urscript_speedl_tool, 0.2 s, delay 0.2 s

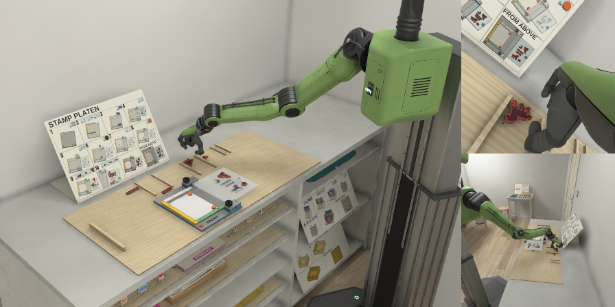R -137 1019 1826, 2 100 6, -77 -2 64, 28, tips 16 17 107, 16 77 107, 6 44 74, -10 40 66. Base. Camera 1067, 1 49 87, 100 -2 0

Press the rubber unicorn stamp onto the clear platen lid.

speedl(in_tool([0.021, 0.001, 0.075, 0.06, 0.11, -0.04]), a=5)
rq_move(180)
set_thumb([0.000, 0.000, 0.000])
set_index([0.000, 0.000, 0.000])
set_middle([0.000, 0.000, 0.000])
set_ring([0.000, 0.000, 0.000])
set_base([0.000, 0.000, 0.00])
